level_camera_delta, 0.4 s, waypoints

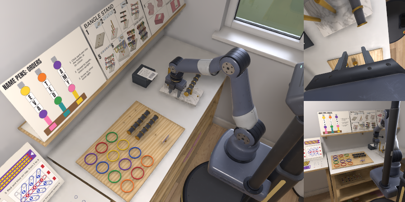R 132 1127 990, 0 100 4, 82 2 -58, 45. Base. Camera 2078, 0 77 64, 100 0 0

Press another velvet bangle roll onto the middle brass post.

R399542404499499502500 B500500500
